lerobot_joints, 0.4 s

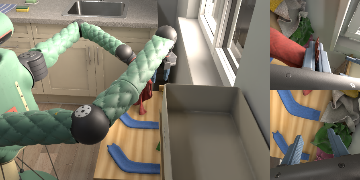R joints 105 -1 -81 77 -74 98 -50, 707 294 282, -6 7 -100, 76 65 -1, 50. L joints 97 96 -93 136 61 -30 121, 644 421 194, 85 -37 -38, 33 -19 92, 4. Torso joints 460. Camera 897 -750 933, -23 79 -56, 96 29 3
{"right_j1.pos": 104.5, "right_j2.pos": -0.5, "right_j3.pos": -81.3, "right_j4.pos": 77.4, "right_j5.pos": -73.5, "right_j6.pos": 97.7, "right_j7.pos": -49.7, "right_grip.pos": 45, "left_j1.pos": 97.5, "left_j2.pos": 95.6, "left_j3.pos": -93.0, "left_j4.pos": 135.5, "left_j5.pos": 61.0, "left_j6.pos": -30.3, "left_j7.pos": 121.4, "left_grip.pos": 3, "t1.pos": 460.4}

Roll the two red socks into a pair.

{"right_j1.pos": 105.0, "right_j2.pos": -0.6, "right_j3.pos": -82.0, "right_j4.pos": 77.6, "right_j5.pos": -74.1, "right_j6.pos": 97.8, "right_j7.pos": -48.3, "right_grip.pos": 45, "left_j1.pos": 99.9, "left_j2.pos": 95.7, "left_j3.pos": -93.9, "left_j4.pos": 133.0, "left_j5.pos": 76.6, "left_j6.pos": -34.5, "left_j7.pos": 138.9, "left_grip.pos": 0, "t1.pos": 461.8}
